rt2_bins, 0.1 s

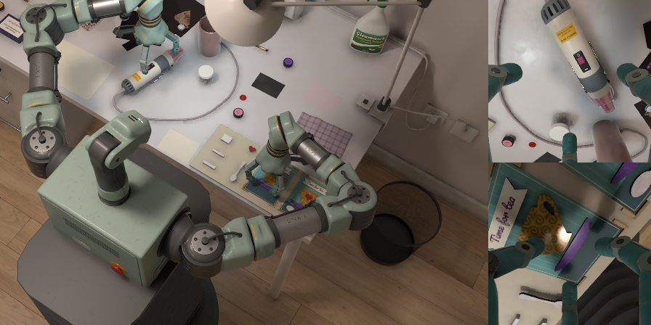R 409 -193 37, -15 0 -99, -99 0 15, 58, tips 0 -37 147, 32 19 146, -32 18 146. L 525 274 138, 0 0 -100, 26 97 0, 105, tips 0 61 147, 53 -30 147, -53 -30 146. Base. Camera -383 -463 1678, 43 19 -88, 53 -85 8

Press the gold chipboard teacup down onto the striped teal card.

0 138 141 128 128 123 128 151 128 128 128 128 128 128 128 128 128 128 128 128 128 128 128 67 128 128 128 128 128 128 128 128 128 128 128 128
